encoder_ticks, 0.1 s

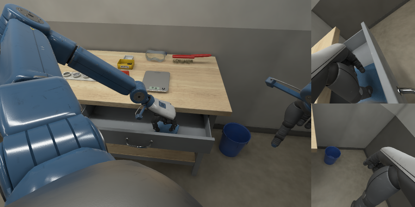R joints 80 18 -78 107 46 -98 82, 700 84 1037, 0 0 -100, 100 0 0, 136, tips 21 -16 175, 30 148 177, 6 149 178, -18 150 173, -40 147 146. L joints -10 100 -31 118 86 -12 -14, 505 502 793, 3 3 -100, -80 59 -1, 29, tips 21 -32 176, 21 -102 178, 9 -61 105, -14 -57 94, -30 -56 85. Torso joints 376. Camera 109 71 1497, 46 59 -67, 79 -62 0
2960,2249,1164,3271,2573,932,2975,136,21,-16,175,30,148,177,6,149,178,-18,150,173,-40,147,146,1935,3182,1694,3390,3027,1912,1888,29,21,-32,176,21,-102,178,9,-61,105,-14,-57,94,-30,-56,85,376

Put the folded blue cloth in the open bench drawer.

2959,2250,1164,3272,2573,932,2976,136,21,-15,175,30,148,177,6,149,178,-18,150,173,-40,147,146,1926,3139,1702,3371,2973,1896,1906,28,21,-32,176,21,-101,178,9,-61,106,-14,-57,94,-30,-56,85,377
